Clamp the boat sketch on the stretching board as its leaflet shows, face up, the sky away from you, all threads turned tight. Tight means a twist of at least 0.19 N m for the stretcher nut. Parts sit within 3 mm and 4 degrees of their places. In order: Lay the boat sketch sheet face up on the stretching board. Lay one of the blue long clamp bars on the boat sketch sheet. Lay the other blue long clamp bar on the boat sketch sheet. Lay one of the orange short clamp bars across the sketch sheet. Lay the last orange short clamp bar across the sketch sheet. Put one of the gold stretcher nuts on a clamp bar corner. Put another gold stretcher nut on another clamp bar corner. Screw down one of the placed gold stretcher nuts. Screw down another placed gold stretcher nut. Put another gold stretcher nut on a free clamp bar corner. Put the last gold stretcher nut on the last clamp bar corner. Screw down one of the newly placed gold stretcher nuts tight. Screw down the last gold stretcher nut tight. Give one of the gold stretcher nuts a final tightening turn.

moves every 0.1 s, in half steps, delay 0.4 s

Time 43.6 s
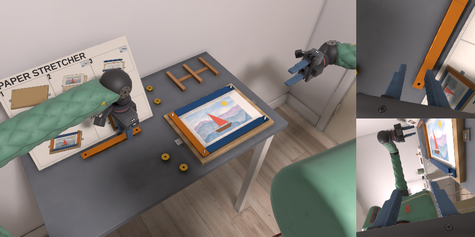C549 R597674447417509444508600505050e720632383 L453696400500600500439500579032e375632298

hold
L519510511500500500504
L537524524
L540530527500498500500
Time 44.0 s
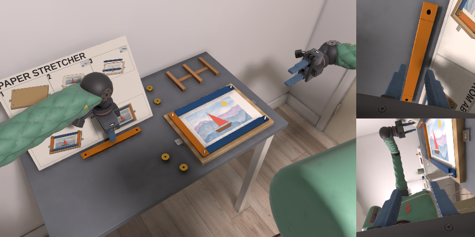C549 R597675447417509444508600505050e720632383 L445698399500600500445500583032e374633295

L533526521e521514547
Re491494513 L521526512e514512533
L510524502
L503520496
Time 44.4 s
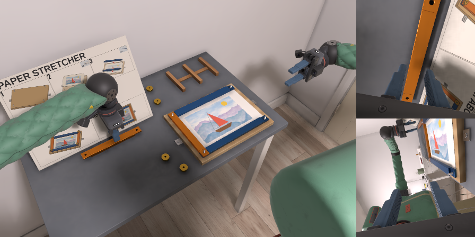C549 R597675447417509444508600505050e720632383 L451702403500600500445500583036e376635302

hold
hold
L499498498500500500464
hold
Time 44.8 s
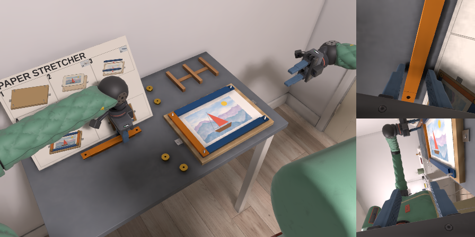C549 R597675447417509444508600505050e720631383 L454708405500600500444500583036e378637305

hold
hold
hold
hold
